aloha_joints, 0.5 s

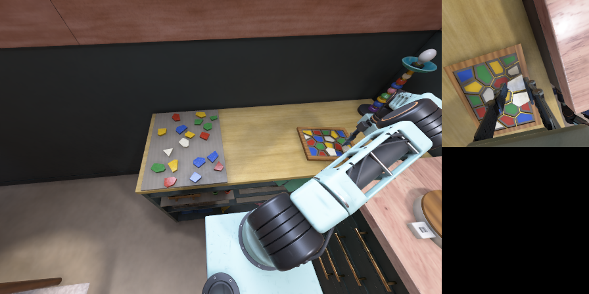R joints 66 68 21 49 -21 67 -131, 388 -568 896, -1 1 -100, -99 15 1, 44. Torso joints 414. Base. Head -6 54. Camera -7 128 1540, 58 -6 -81, -10 -100 0
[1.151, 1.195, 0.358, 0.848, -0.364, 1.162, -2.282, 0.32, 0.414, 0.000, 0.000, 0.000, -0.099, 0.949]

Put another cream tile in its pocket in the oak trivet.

[1.147, 1.278, 0.354, 0.704, -0.373, 1.202, -2.340, 0.25, 0.414, 0.000, 0.000, 0.000, -0.101, 0.946]
